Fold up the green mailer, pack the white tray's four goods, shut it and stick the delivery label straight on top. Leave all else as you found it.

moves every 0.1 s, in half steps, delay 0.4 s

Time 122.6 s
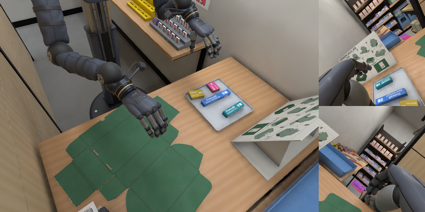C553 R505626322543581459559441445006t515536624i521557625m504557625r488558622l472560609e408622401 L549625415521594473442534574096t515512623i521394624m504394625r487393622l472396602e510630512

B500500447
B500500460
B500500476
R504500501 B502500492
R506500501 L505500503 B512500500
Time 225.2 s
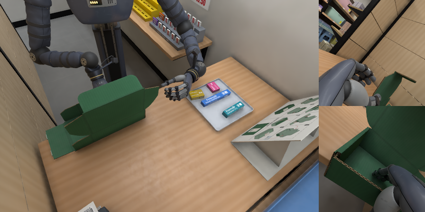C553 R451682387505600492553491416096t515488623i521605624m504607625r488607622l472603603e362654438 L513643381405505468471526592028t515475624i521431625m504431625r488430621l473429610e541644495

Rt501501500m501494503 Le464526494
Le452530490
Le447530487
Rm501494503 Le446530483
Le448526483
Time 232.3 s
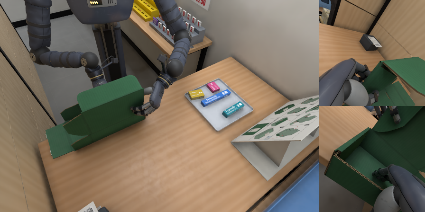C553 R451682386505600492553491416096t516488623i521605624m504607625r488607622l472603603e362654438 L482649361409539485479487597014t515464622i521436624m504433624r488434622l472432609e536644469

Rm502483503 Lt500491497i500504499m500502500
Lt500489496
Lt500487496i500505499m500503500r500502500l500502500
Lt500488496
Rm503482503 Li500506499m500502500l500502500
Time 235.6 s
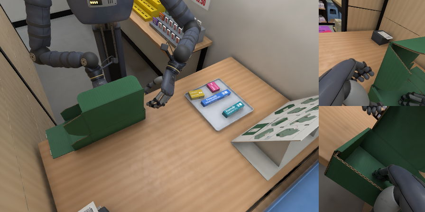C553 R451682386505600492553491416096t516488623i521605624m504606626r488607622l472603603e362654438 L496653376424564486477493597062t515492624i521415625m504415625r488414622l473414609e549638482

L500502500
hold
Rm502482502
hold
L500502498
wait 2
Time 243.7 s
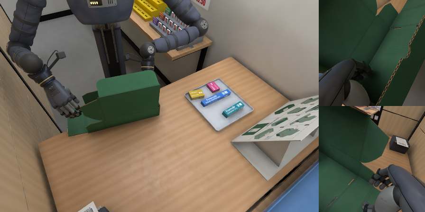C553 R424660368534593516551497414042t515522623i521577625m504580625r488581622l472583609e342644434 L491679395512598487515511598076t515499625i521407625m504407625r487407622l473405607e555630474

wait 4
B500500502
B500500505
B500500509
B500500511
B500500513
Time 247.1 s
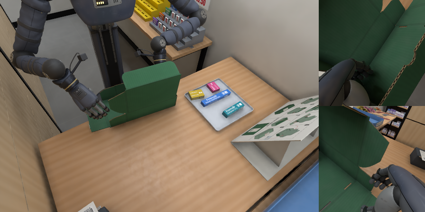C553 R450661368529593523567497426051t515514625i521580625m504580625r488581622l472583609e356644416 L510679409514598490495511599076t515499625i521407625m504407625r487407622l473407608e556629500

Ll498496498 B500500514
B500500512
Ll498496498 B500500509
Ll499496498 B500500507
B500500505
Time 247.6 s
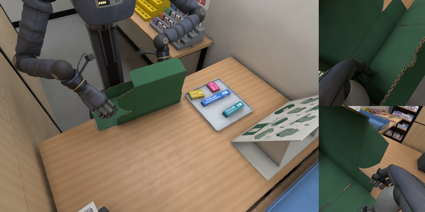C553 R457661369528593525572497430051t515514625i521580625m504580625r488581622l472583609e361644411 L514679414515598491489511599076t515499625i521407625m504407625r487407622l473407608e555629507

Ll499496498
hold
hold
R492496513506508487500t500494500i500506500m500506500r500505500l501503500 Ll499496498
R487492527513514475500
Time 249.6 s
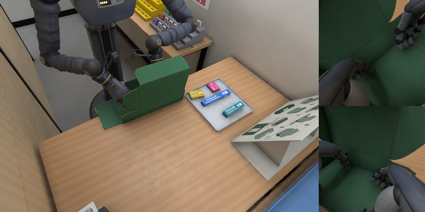C553 R476674395545583534561500420063t515508625i521585625m504586625r488586622l473588609e372656435 L505676409500600500460500592083t515502625i521404625m504404625r487404622l472403606e544639495

R510500485 L510500485
R508500487 L507500489
hold
hold
hold
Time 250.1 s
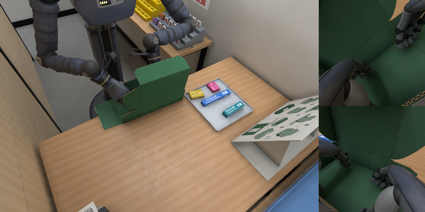C553 R476674394543583535564500423063t515508625i521585625m504586625r488586622l473588609e372656433 L504676409500600500457500590082t515502625i521404625m504404625r487404622l472403606e544639495

hold
R465486472502498496500t500503500i500496500m500496500r500496500l500495500e471488486 L512504499498512496500i500501500l500501501
R430472445503496492500t500504500i500495500m500495500r500495500 L524506501497526492500t500495501i500503501m500501500
R415468433505496491500t500504500 L518506500497532490500t500501500i500501500m501500500l500499500
R418472432505496491500t500502500i500499500m500500501 L504508498497528492500t500499500i500501500m500501500l500499500
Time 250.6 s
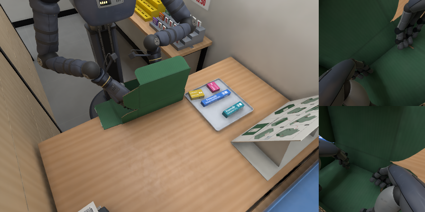C553 R477674393543583535564500423063t515508625i521585625m504586625r488586622l473588609e372656432 L505676409500600500457500590082t515502625i521404625m504404625r487404622l472403606e544639494

R428480433505496489500t500510499i500495500m500498500 L487510490502508502500t500501500
R443486439508494487500t500502500i500498500m500499500e467472476 L476512483508490513500t500501500i500499500m499500500
R469498442514494484500i500501500 L480516485507490511500i500498500m500499500
R495510441521492480500 L493518493503494504500
R524522430525492479500t500498500 L500522502502498502500
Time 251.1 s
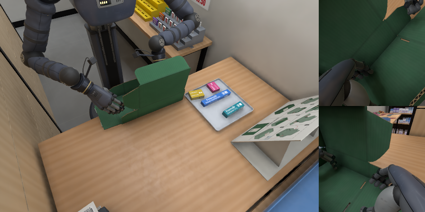C553 R460667380547579539566498425054t515512625i521581625m504581625r488581622l473583609e358648425 L508678408506600497477504597080t515501625i521406626m504404625r487404622l472403606e549635498

R542528422525494479500 L502526504
R533520448516496486500 L502528504
L502526504
Lt500499500i500499500
Li499498500m500497502
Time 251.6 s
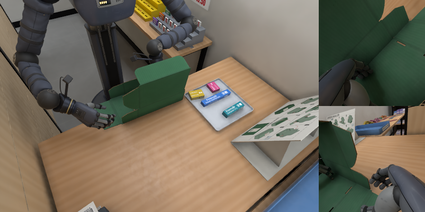C553 R456668361557561555571498429052t515514625i521580625m504580625r488581622l473583609e365646411 L504681406500600500472500596082t515502625i521405626m504405624r487404622l473404607e545638495

hold
Lm501497502
R503502494 Lm501496502
R505504495 Lt500498500i501500500
Lm501495503
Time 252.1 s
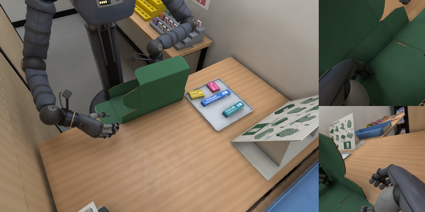C553 R459670357559556559571498430052t515513625i521581625m504580625r488581622l473583609e368647410 L504681405500600499472501596083t515503624i521404626m504406624r487404622l473404607e545638495

R502502496 Li500501500
Lt500497500m501494502
hold
R512504487 Lm501494502
R534510466502500498500 Lm501494502
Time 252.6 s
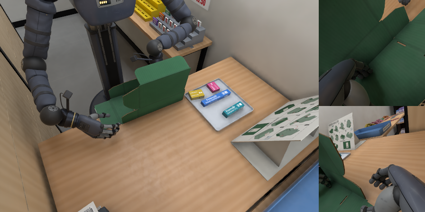C553 R459670356559556559571498430052t515513625i521581625m504580625r488581622l473583609e369647410 L504681405500600499471501596083t515503624i521404626m504406625r487404622l473404607e545638495

R552512454 Lm501494502
R556512467504500498500
R554510488504500498500 Lt500497501m501493501
R559508511504500498500
R551506530506500499500r500501500l500501500 Lm501492501
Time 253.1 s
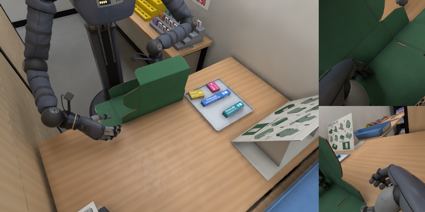C553 R464671352560555559571498430052t515513625i521581625m504580625r488581622l473583609e376647405 L504681406501600498471502596082t515503624i521404626m504405625r487404622l473404607e545638495

R517504546506502501500
R491504557506504501500t500499500i500501500m500502500l500501500
R491504561506506499500t500498500r500501500
R506504563510506497500t500498500i500501500m500501500r500499500 Lm501492501
R528502556513504495500i500499500m500499500r500499500 Lm501491501
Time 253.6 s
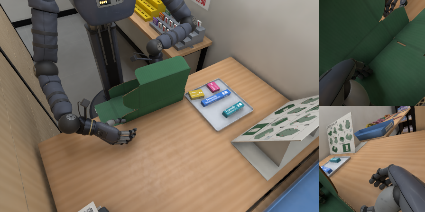C553 R477672355560551562572500430052t515513625i521581625m504580625r488581622l473583609e382649406 L504681405500600499471501596082t515502624i521404626m504405625r487404622l473404607e545638495

R541502547513504495500t500503500i500495500m500495500r500495500l500495500
R546506540513502495500t501500500i500499500m500499500r500496500
R543510529510502497500t501507500i500497500m500499500
R534510518508500497500t501516498i500493499m500497499r500496500l500496500
R525506509506500497500i500492499 Lm501491501
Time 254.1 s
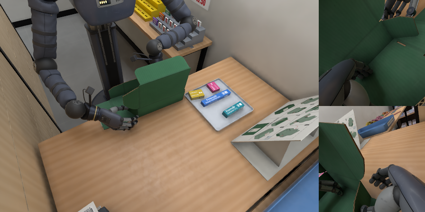C553 R479672371564545563568504427052t514514624i521581625m504581625r488581622l473584609e378653417 L504681406501600499471501596082t515502624i521404626m504405625r487404622l473404607e545638495

R520504502t501510498i500491499
R518502502502498498500t501507499i500488499m500495500r500495500l500496500
R518502500502498496500t501507499i500488499m500494500l500496500 Lm501490501
R518502500502498496500t500508498i500488498m500494500r500496500l500495500
R516500500500498496500t500510498i500490498m500494500r500496500l500495500
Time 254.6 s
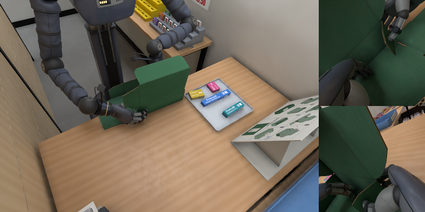C553 R487673378566538565568508427036t515526623i521577625m504577624r488575622l473577609e383655420 L504681406501600499471501596082t515502624i521404626m504405625r487404622l473404607e545638495

R514502500500496496500t501510497i500490497m500495499r500495500l500495500
R514502500t501509498i500490498m500495499l500496500
R514504498t501507498i500490498m500496499r500496500l500497500
R514504498498498500500t501507498m500496499r500497500l500497500 Lm501489501
R514506500t501511497i499492498m500496500r500497500l500497500
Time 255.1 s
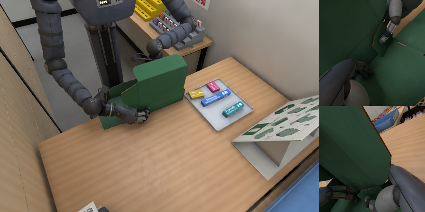C553 R492673378567534566569506427014t515537621i521565624m504568624r488568622l473569609e387656419 L504681406501600499471501596082t515502624i521404626m504405625r487404622l473404607e545638495

Rt501512496r500497500l500497500
R510504501498498500500t501507498i500496499m500499500r500499500l500499500 Lt501499501
R503504504t500501499i501500500m500502500r500501500l500501500
R497504506498502502500t500499500i501501500m500503500r500503500l500503500 Lt501499500
R493504505496502502500t500497500i500502500m500504500r500505500l500505500 Lt501501500i500499500m501491501
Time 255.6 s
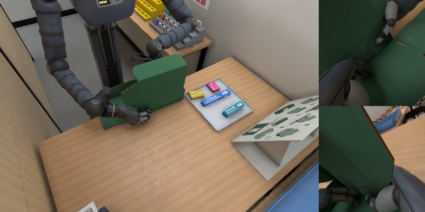C553 R494673377566534567569505428007t515538622i520559623m504561623r488562622l473564609e389655418 L504681406501600499471501596082t515502624i521404626m504404625r487404622l473404607e545638495

R488504503496502502500t500496500i500502500m500505500r500505500l500505500 Lt500497500i500501500m500498500
R482502498496504502500t500491501i500505500m500507500r500509500l500509500 Lt500492501i500505500m500501500
R480502496496504502500t500490501i500505500m500507501r500508500 Lm500502500
R483500494494504501500t500479502i500515501m500514502r500514500l500513500 Lt500493501i500502500m500501501
R483498490492504501500t500477501i499516501m500511502 Lt500495500m500500501
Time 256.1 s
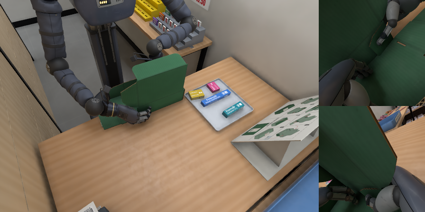C553 R493673378567536565569503427014t515536622i521564624m504565623r488565622l473567609e387656420 L504681406500600499471501596082t515502625i521404626m504405625r487404622l473404607e545638495

R481494488490504501500t500485500i500510500l500507500 Lt500496500i500501500
R480490485490504501500t500497500i500501500m500502500 Lt500497500
R478488485490506503500t500503500 Li501500500m500499501
R470490484488506503500m500501500l500501500
R456492481482502500500t500501500 Lt500497500i501499500
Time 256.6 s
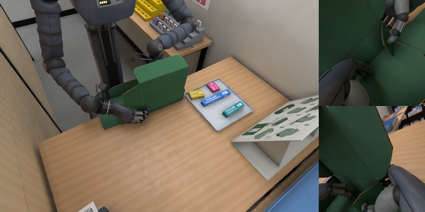C553 R488673378569540560566500425051t515514624i521581625m504580625r488581622l472582609e382656422 L504681405500600500472500596082t515503625i520406625m504405624r487404622l473404607e545638495

R442494483480500500500t500503500i500499500m500499500r500498500l500498500
R431496492478498499500t500507500i500497500m500498500
R423500505480496500500t501511500i500495500m500496500 Lt500498501
R423502519482496500500t500499500i500499500m500499500
R428502532484494500500t500497500m500499500r500499500l500499500
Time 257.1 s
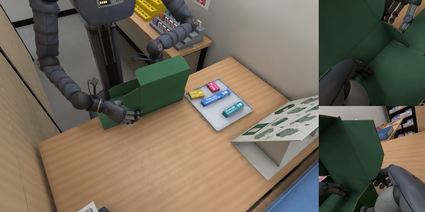C553 R478670373571549551563489423056t515511624i521582625m504582626r488582622l472585609e372654424 L504681405500600499472501596082t515503624i521405625m504405624r487404622l473404607e545638495

R434502542484494498500i500501500
R443502556484494498500
R451500571482494498500t500499500
R473496573482494498500t500501500i500499500m500499500r500499500l500499500
R515496562482496498500
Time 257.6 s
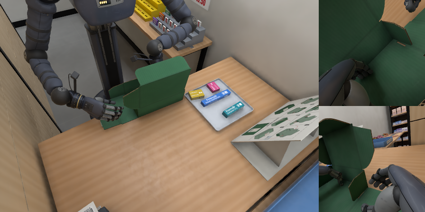C553 R457669378569558543565475429049t515515624i521579625m504579626r488580622l472582609e356649436 L504681405500600499472500596082t515503624i521406625m504405624r487404622l473404607e545638495

R546496540480498496500t500501500i500499500
R552492504481498494500
R549490474483500494500
R556490456481502492500e553532476
R565490462481502490500
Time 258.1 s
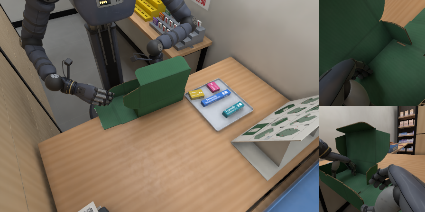C553 R450669394569563536567463436048t515515624i521579625m504578626r488579622l472581609e350646451 L504681405500600500472500596082t515503624i521405625m504405624r487404622l473404607e545638495

R576490485483500492500
R577492509487496494500
R571498529497490496500
R559504543506484499500
R541508559516478502500t500502501
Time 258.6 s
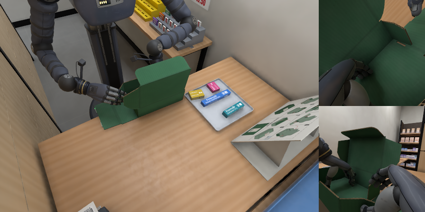C553 R467666389574563523563445445049t515514624i521578625m504578626r488579622l472581609e365654447 L504681405500600500472500596082t515503624i521405625m504405624r487404622l473404607e545638495

R523510557518480502500t501502501
R511508529510490501500
R500502496t501495500i500504500m500505500r500504500l500505500
R490496465500502498500t501493500
R484492446498504498500t501492500i500504500r500504500
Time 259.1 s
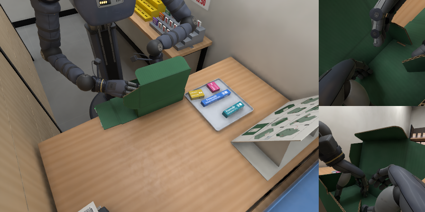C553 R482666401571561535570446453047t514516625i521578625m504578626r488579622l472581609e371657445 L504681405500600499472500596082t515503624i521405625m504405624r487404622l473404607e545638495

R480494447498506498500t501486499i500509500m500509500r500509500l500508499
R479496459t501487499
R480496469500502498500t501492499
R481498476t500499500
R483500478t500503500
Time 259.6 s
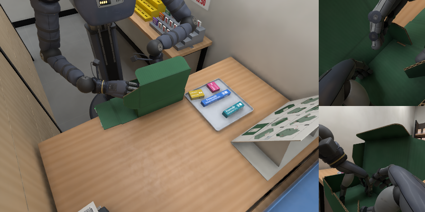C553 R481665397572559537569446453056t515511625i521582625m504583625r488583622l472586609e371656442 L504681405500600500472500596082t515503624i521405625m504405624r487404622l473404607e545638495

R477498477500502498500t500496500i500508500m500507500r500507500l500505498
R463496473502502498500t500487499i500512500m500516500r500512500l500511495
R445496471504500500500i500511500l500510495
R421494470506500501500i500506499r500508499
R405496468i500503499r500505500
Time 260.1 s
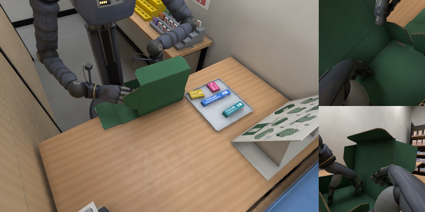C553 R475664389573558535568444452075t515501624i521590625m504591626r488591622l472593608e369655439 L504681405500600500472500596082t515503624i521405625m504405624r487404622l473404607e545638495

R402500460504502500500
R407508453502506498500r500501500
R412518447498508496500
R427520451498508498500
R463514473500506500500
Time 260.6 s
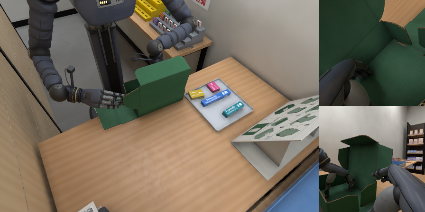C553 R454662381574557536567446449096t515488623i521604625m504606626r488606622l472604602e357650439 L504681405500600500472500596082t515503624i521405625m504405624r487404622l473404607e545638495

R493506491500502500500
R504502498
hold
hold
R493526493498512500500
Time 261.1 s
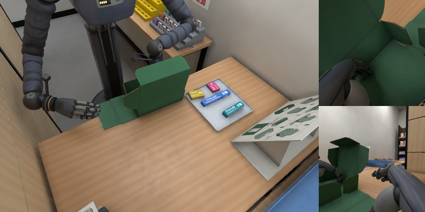C553 R436665371577555531562444445096t515488623i521604625m504606626r488606622l472604602e354649439 L504681405500600500472500596082t515503624i521405625m503405624r487404622l473404607e545638495

R483550488498522498500
R491560493500516498500
R506562499
R523558509
R535546514
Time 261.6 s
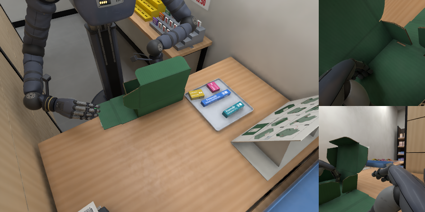C553 R435669370579555526559443442096t515488623i521604625m504606626r488607622l472604602e357650443 L504681405500600499472501596082t515503624i521405625m504406624r487404622l473404607e545638495

R540526517
R541502515504498500500
R530470506510498497500
R515446492515496496500
R515446478520494498500
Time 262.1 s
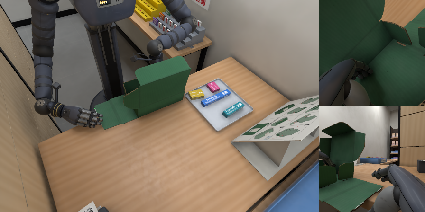C553 R439683372581554522555443439096t515488623i521604625m504606626r488607622l472604602e364654446 L504681405500600499472500596082t515503624i521405625m504405624r487404622l473404607e545638495

R524458467526492501500
R536470456530490502500
R542474451532490502500
R544476453532494500500
R545476457530496500500
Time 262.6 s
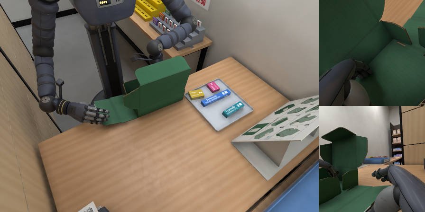C553 R445673372581550530556448435096t515488623i521604625m504606626r488607622l472604602e362653442 L504681405500600500472500596082t515503624i521405625m504405624r487404622l473404607e545638494

R548472468528498501500
R549468476528500501500t501502501i500499500r500498500l500499500
R552470488526500499500t501506502i500497501m500498500
R554472501522500499500t501512503i500495501m500497500r500496500l500498501
R559478511522502499500t501523505i500491502m500493501
